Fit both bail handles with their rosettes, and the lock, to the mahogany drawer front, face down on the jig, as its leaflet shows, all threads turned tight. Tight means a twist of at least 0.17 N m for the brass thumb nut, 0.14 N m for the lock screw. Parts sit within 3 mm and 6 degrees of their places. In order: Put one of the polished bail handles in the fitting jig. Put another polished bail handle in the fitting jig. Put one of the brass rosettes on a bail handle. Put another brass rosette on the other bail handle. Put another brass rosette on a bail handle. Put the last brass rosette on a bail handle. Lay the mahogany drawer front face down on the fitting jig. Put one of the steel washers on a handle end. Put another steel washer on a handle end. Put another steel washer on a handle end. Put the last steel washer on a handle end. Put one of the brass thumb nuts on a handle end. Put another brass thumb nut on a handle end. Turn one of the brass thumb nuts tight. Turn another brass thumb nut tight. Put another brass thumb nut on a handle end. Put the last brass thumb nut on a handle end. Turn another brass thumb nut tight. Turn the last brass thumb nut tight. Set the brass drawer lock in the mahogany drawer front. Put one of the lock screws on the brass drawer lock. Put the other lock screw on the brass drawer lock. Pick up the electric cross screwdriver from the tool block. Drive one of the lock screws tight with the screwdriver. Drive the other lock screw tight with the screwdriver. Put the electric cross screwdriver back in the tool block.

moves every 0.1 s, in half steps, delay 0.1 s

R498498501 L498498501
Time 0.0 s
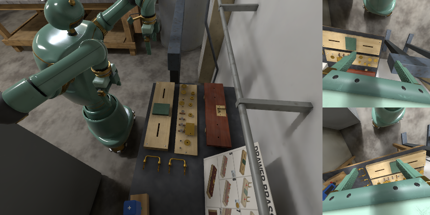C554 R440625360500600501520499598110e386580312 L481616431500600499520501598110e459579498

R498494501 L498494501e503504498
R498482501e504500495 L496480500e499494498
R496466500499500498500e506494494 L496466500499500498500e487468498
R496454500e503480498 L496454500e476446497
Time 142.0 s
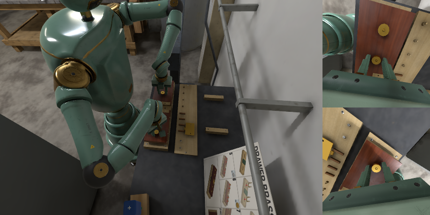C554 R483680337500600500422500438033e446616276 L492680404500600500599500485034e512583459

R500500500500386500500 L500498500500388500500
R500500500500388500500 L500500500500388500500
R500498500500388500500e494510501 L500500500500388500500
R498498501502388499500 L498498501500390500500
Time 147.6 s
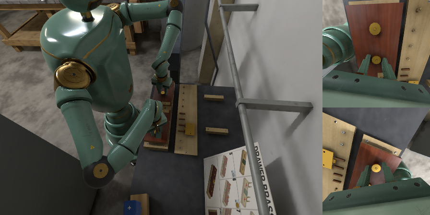C554 R483680337500600500416500446034e445617276 L492680404501600500596499471033e512584460

R498500501500388500500 L498500501500386500500
R498500501499386498500 L500498500500386500500
R500498500499386498500 L500498500500386500500
R501498502500388500500 L500500500500386500500
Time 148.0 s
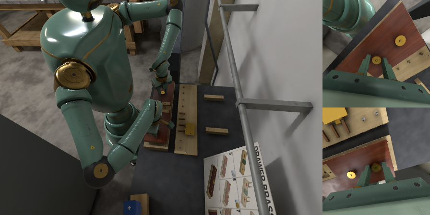C554 R483680337501600499487499401034e445617276 L492680404500600500584500554033e511581458

R499500503501388502500 L500500500500386500500
R498500501500386500500 L498498501500386500500
R500498500500386500500 L498498501500386500500
R500498500500388500500 L500498500500388500500
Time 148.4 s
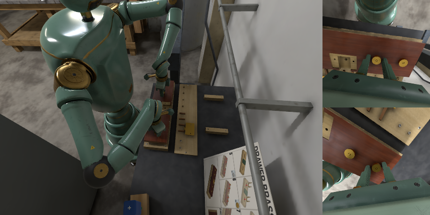C554 R483680337500600499567499425034e445618277 L492680404500600500513500599033e511578456

R498500501500404500481 L500500500500402500480
R497500499500482500500 L498500501500482500500
R500500500500568500500 L499500498500568500500
R498500501500608500500 L499500498498608501500
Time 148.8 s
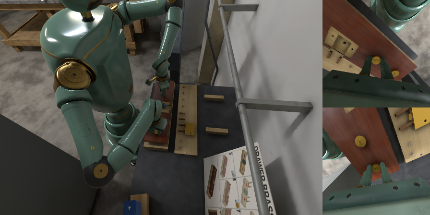C554 R483680337501600499589499454024e445618277 L492680404500600500476500597024e510576454

R498500501500614500500 L499500498498616501500
R498500501500614500500 L499498498500616500500
R498498501500614500500 L499498498498614501500
R498498501500612500500 L499498498498614501500
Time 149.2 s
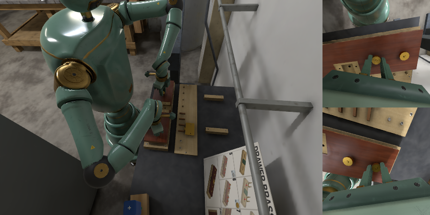C554 R483680337500600499533499406024e445617277 L492680404500600500549500587024e511579457

R498498501500612500500 L499498498498616501500
R498498501499614498500 L499498498498616501500
R498498501499614498500 L497498499498614501500
R498498501500612500500 L497498499498614501500
